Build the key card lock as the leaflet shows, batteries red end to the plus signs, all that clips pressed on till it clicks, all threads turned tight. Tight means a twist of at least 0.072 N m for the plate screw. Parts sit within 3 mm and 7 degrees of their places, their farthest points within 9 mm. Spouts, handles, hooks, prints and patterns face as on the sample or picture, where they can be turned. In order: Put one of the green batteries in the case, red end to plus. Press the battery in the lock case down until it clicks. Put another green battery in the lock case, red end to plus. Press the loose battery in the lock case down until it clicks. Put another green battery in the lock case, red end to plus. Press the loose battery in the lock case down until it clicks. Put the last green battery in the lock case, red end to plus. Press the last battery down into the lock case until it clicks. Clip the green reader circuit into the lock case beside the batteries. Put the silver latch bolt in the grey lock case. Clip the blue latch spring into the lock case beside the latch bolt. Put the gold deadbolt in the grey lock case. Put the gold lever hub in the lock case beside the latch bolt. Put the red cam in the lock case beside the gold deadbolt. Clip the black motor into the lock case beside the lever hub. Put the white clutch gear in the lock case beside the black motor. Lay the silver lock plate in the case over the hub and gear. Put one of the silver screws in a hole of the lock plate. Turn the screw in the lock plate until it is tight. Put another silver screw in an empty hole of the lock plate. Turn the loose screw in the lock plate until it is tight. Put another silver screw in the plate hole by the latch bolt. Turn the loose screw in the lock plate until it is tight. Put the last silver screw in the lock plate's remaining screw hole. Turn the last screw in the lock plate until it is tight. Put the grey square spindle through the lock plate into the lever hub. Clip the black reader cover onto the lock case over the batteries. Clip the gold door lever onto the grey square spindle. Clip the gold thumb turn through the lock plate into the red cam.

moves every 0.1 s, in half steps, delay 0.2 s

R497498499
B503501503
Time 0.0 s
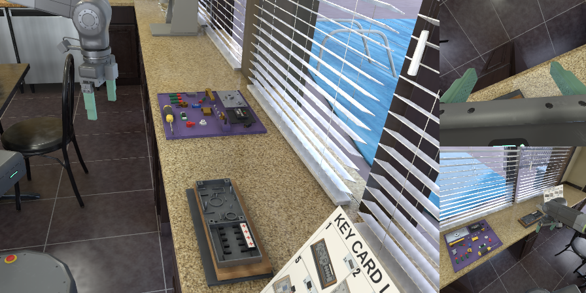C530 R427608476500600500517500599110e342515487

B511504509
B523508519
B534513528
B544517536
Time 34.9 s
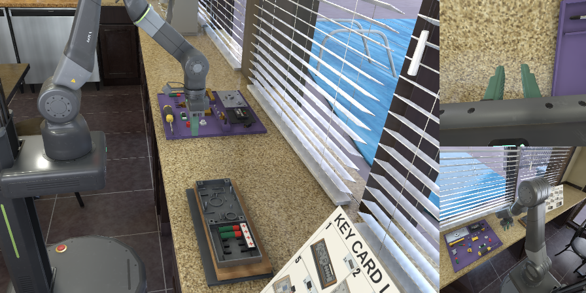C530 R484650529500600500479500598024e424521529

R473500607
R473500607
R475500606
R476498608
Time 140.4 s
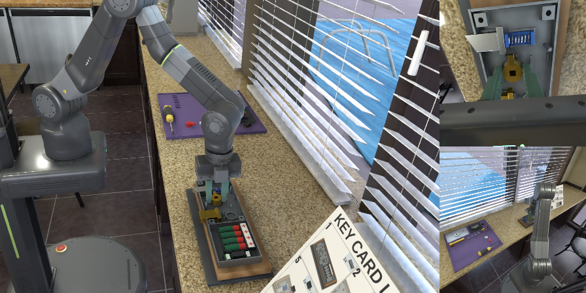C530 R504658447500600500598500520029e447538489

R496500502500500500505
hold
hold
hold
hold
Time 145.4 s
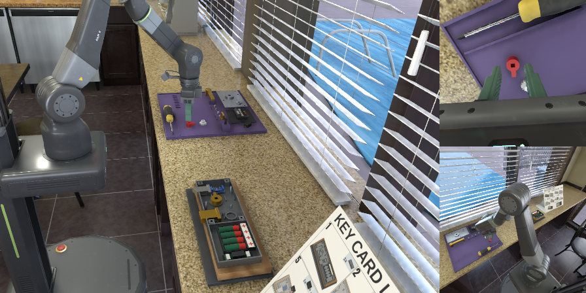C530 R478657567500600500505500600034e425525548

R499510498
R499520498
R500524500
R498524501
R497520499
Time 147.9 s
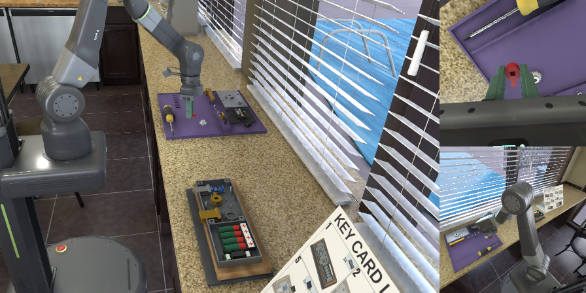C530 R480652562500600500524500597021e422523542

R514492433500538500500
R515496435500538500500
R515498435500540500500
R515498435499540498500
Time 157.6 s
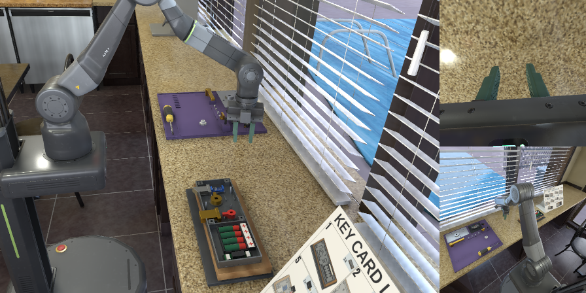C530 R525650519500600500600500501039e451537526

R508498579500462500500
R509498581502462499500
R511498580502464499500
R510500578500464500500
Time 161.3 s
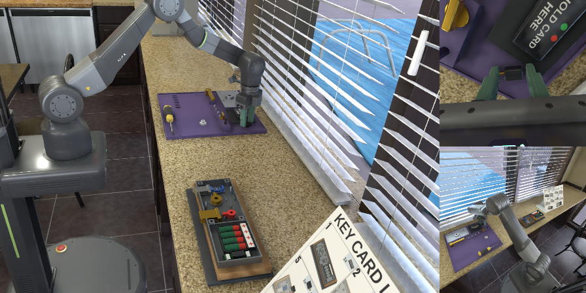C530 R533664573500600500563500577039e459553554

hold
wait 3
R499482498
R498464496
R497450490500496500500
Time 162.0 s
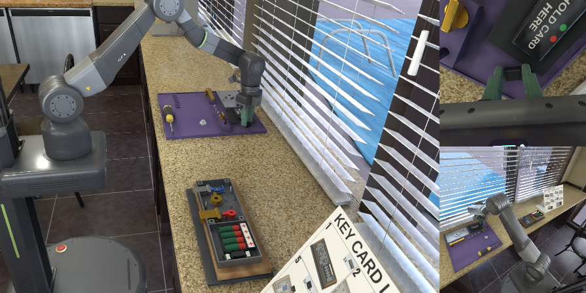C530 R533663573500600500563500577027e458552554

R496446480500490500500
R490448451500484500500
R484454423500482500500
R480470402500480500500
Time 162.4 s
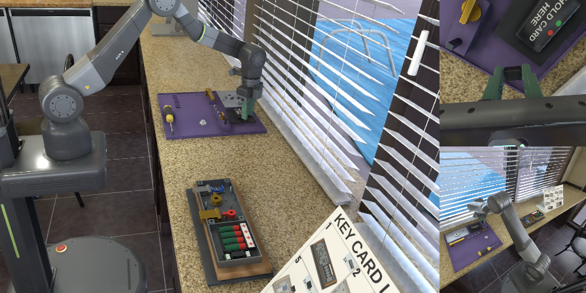C530 R533653570500600500559500581027e454546550

R477486392500478500500
R477496390498478501500
R477498390498478501500
R477498390500478500500
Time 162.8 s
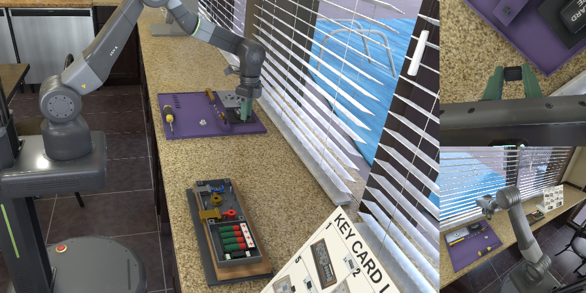C530 R529648548500600501546499589027e451539538

R476498388500478500500
R476498388498478501500
R477498390498478501500
R478498391500478500500
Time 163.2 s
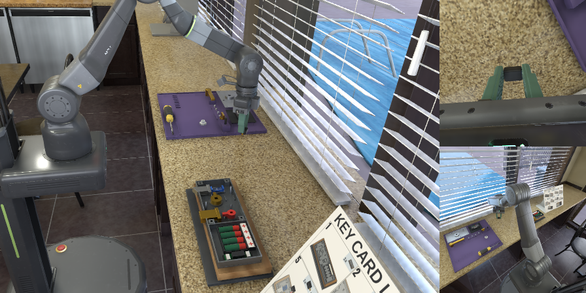C530 R524648524500600501530499595027e449535526

R477498390500478500500
R477498390499478498500
R477498390497478499500
R477500390498478501500
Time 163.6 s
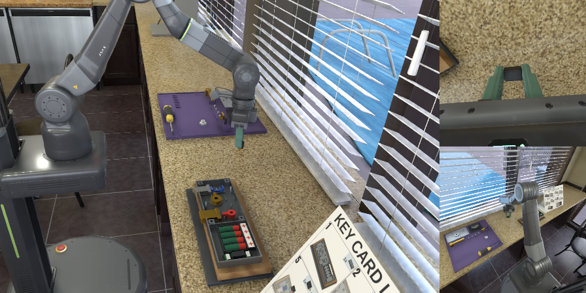C530 R520648500500600501514499599027e447534515

R478500391500478500500
R477498392500478500500
R477498397498478501500
R480500407497482499500
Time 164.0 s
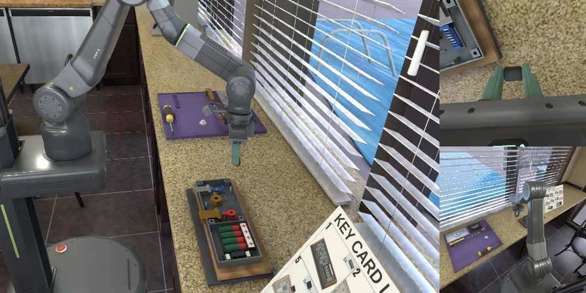C530 R516648476500600501497499600027e447534503

R484502418499484498500
R486504435500486500500
R489508449498490501500
R491514471498494501500
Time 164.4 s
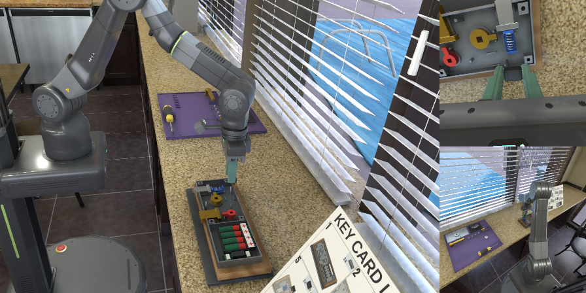C530 R512648456500600501484499599027e447536494

R496516488
R497510499499498498500
hold
hold
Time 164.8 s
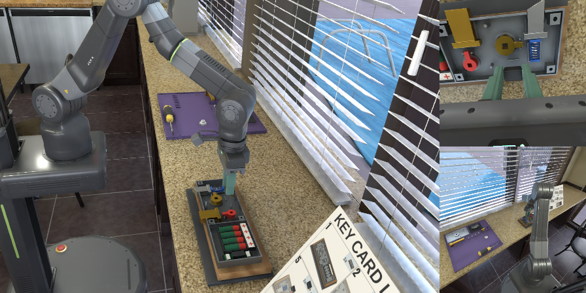C530 R511652451499600500480500598027e449538492

hold
hold
R498498501
R499498503
R497498504
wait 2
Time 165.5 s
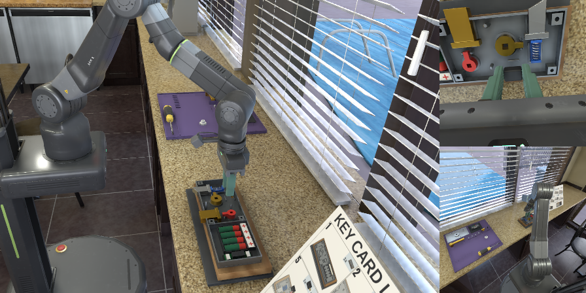C530 R511652451500600500479500598027e449538492

hold
R498504501
R499508503
R499514503
R496516502
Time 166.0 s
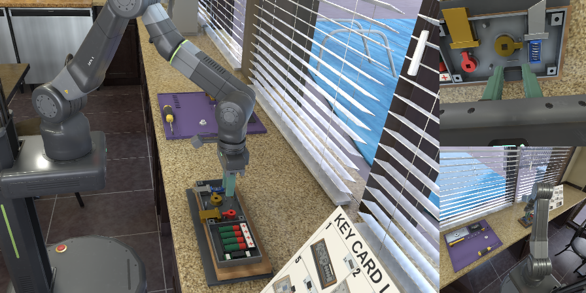C530 R511653451500600500479500598027e449539492

R496516502
R498512501
R498506501
hold
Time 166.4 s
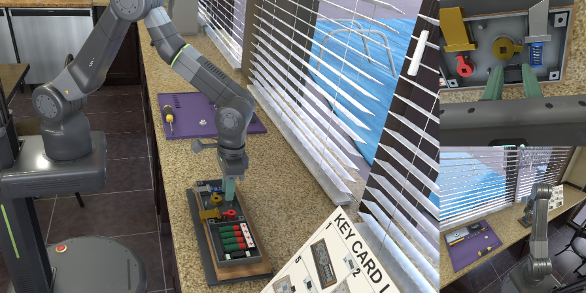C530 R511657451500600500479500598027e451540491

hold
R498506501
R498514501
R498520501
R498524501
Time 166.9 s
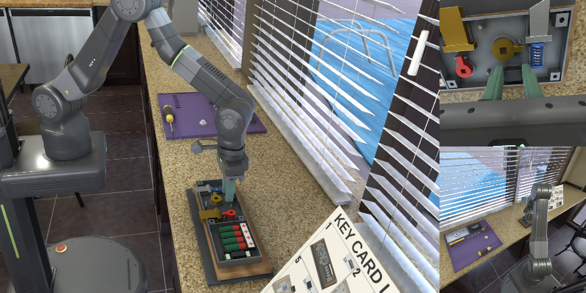C530 R511657451500600500479500598027e451540491

R496530502
R498532501
hold
hold
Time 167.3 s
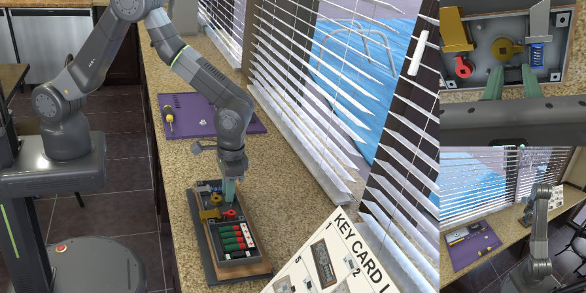C530 R511657451501600500479501598027e451540491

R496522502
R496514502
R496508502
R496502502
R496498502
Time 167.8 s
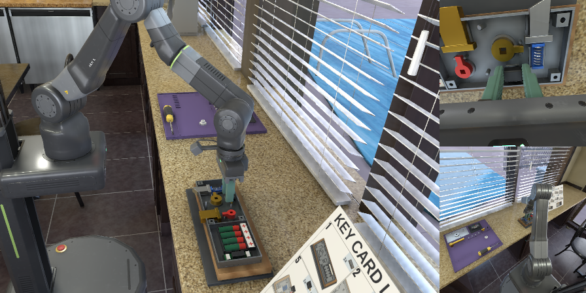C530 R511657451501600500479501598027e451540491

R498496501
hold
hold
R498498501501500502510
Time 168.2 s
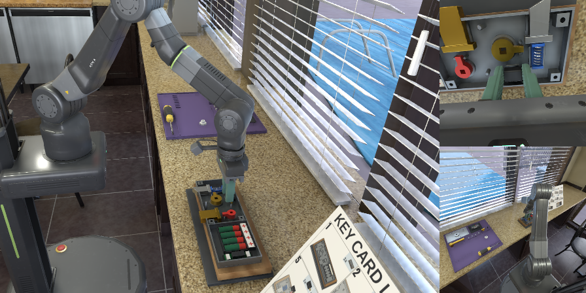C530 R511657451500600500479500598027e451540491

R498498501501500502504
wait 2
R496500502
R496500502
hold
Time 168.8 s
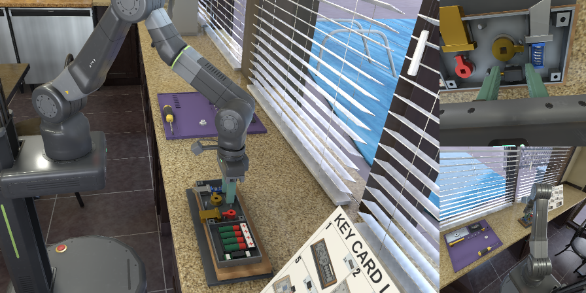C530 R512657451500600500479500598032e451540491

hold
R496478502
R496460502
R496466502
hold
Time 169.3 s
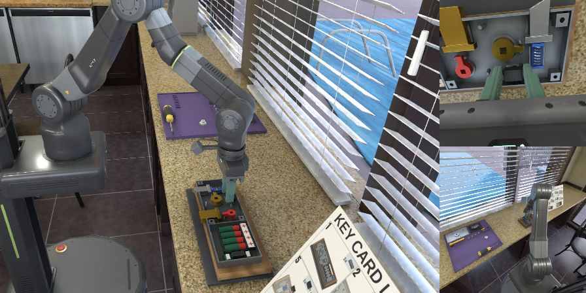C530 R511656451500600500479500598031e451540491

hold
hold
R494492519500500500494
R492488540
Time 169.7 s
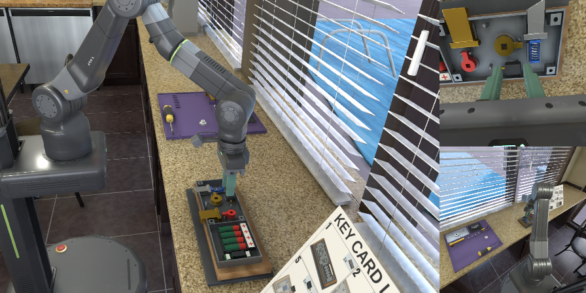C530 R511652451500600500479500598031e449538492

R488490567
R484494585
R483496600
R482498607
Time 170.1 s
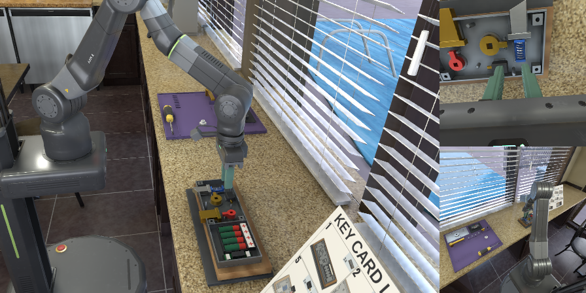C530 R510651461500600500479500598025e446534499

R481498610
R480498611
R480498611
R480498611
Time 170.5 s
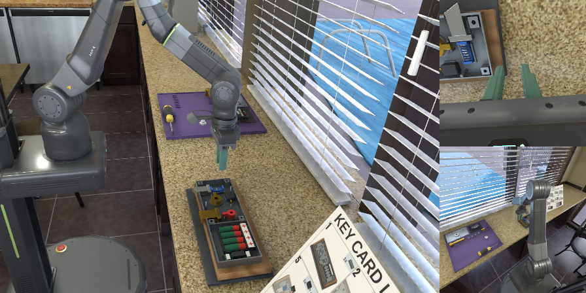C530 R506650481500600500479500598025e442530508

R480498611
R480498608
R480500608
R481500610
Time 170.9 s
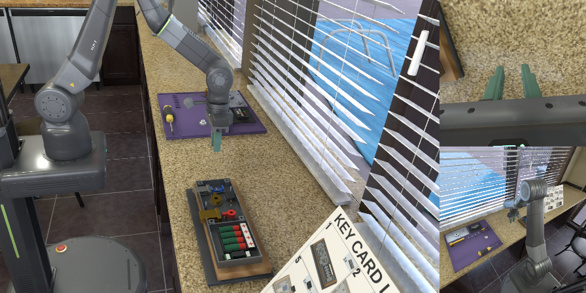C530 R502650508500600500479500598025e436526522

R481498610
R480498608
R480498608
R480498608
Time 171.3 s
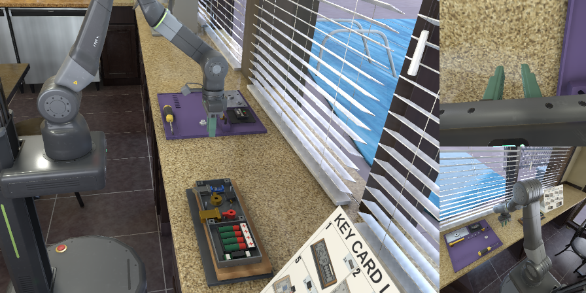C530 R498650532500600500479500598025e433525532

R482500607
R482502602
R483504591
R487510577
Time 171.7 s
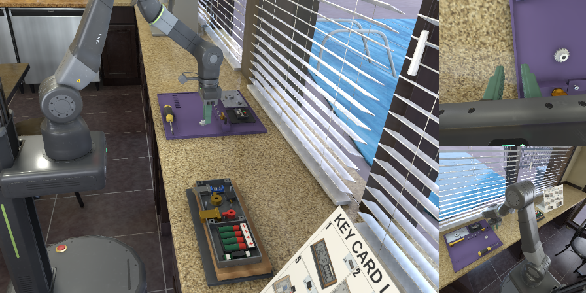C530 R495650552500600500479500598025e431526540

R489518560
R491522543
R494522523
R498520508
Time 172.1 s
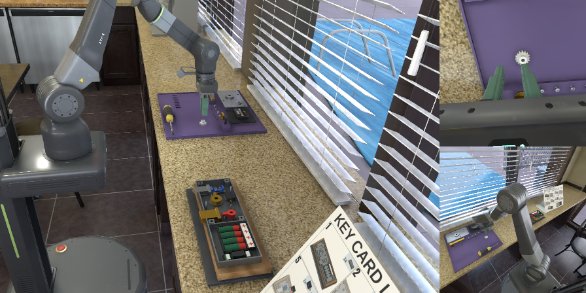C530 R491654571500600500479500598025e431529550

hold
R499502498
hold
hold
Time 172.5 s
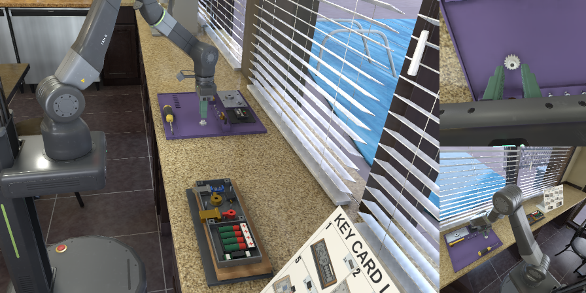C530 R491657573500600500479500598025e432530551

hold
hold
R498500496
hold
R498498496
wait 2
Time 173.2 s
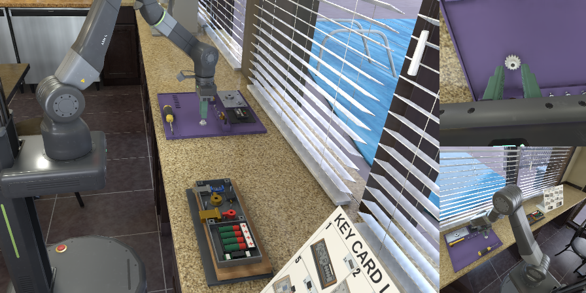C530 R491657573500600500479500598025e432530551

R497510499
R498520501
R500524500
R499524498
R498520496
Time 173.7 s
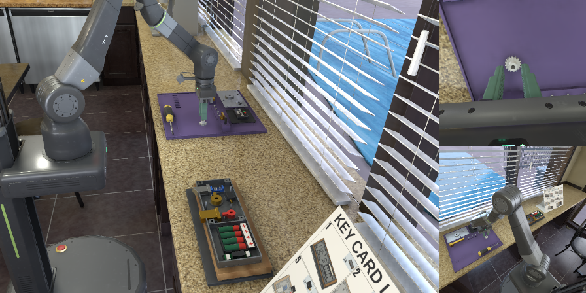C530 R491659573499600500479500598025e433531552

R497514499
R497506499
hold
hold
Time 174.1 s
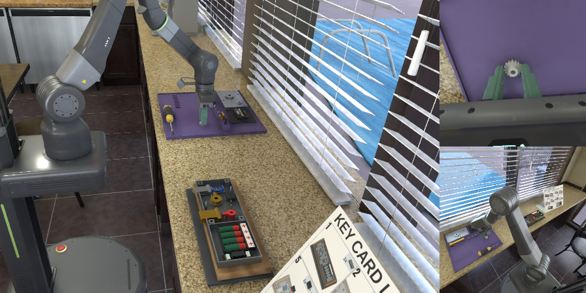C530 R491664573499600500479500598025e436534554

R499498498500500500475
hold
hold
hold
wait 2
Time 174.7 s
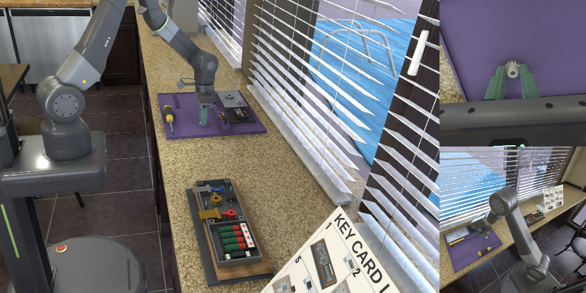C530 R491664573499600500479500598013e436534554

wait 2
R499482498
R498464496
R500452491500506500500
R501448481500516500500
R507448453500524500500
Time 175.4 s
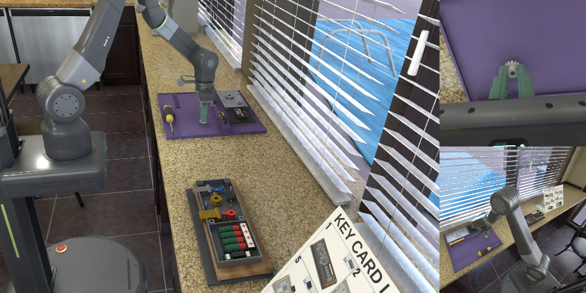C530 R491659573500600500480500598013e433531551

R510454425500530500500
R514472402500534500500
R515486392499536498500
R517494391499536498500
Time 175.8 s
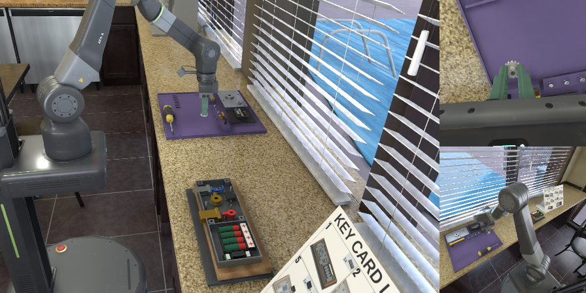C530 R493649561500600501499499600013e430526542

R517498391500536500500
R516500390498536501500
R516500390498536501500
R516498390499534498500
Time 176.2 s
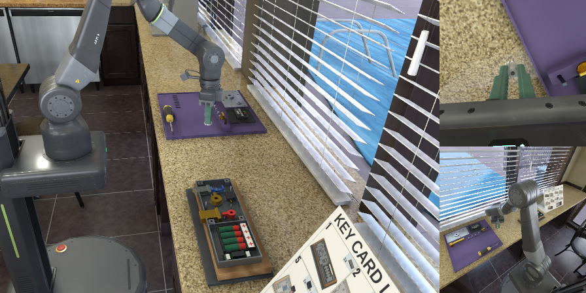C530 R497649537500600501526499597013e432525531

R516498390499536498500
R514498390497536499500
R515500392498536501500
R515498392500536500500
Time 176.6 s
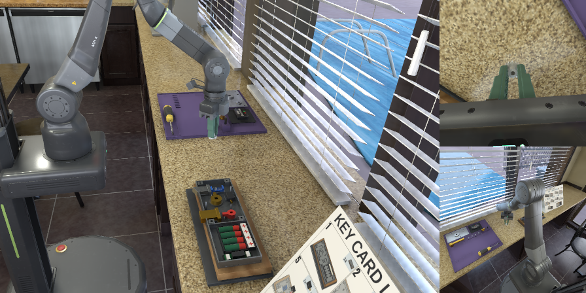C530 R501649513500600501551499586013e436526521

R517498391500536500500
R517498391497536499500
R515500392497536499500
R515500392499536498500
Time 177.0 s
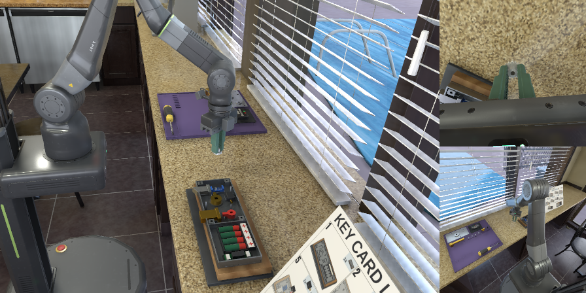C530 R505649490500600501572500569013e440529510

R515498392500536500500
R514498395500534500500
R514498399497532499500
R513500409497530499500
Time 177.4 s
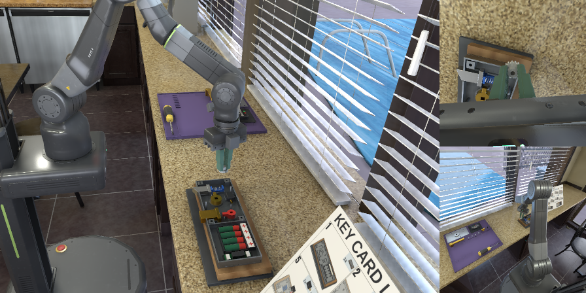C530 R509649466500600501588500547013e445534499

R510502422500528500500
R507506437500522500500
R506508452499516498500
R503512471497510499500
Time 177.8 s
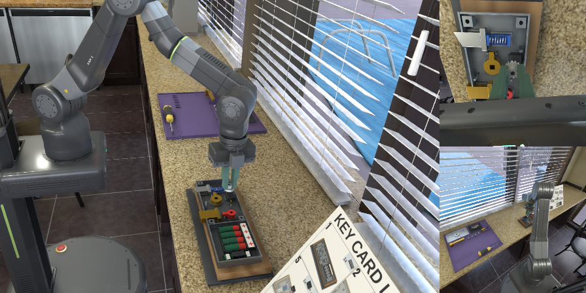C530 R513649447500600501596500527013e449539489

R499514489
R498512501500502500500
hold
R498498501
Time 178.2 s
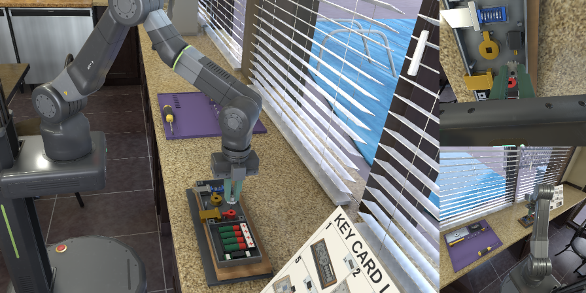C530 R513652442500600500598500521013e451542487

hold
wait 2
R497498504
hold
R497496504
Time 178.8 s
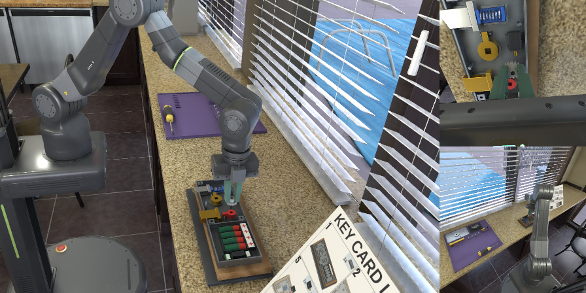C530 R513653442500600500598500521013e451542487

hold
hold
hold
R496504502
R496510502
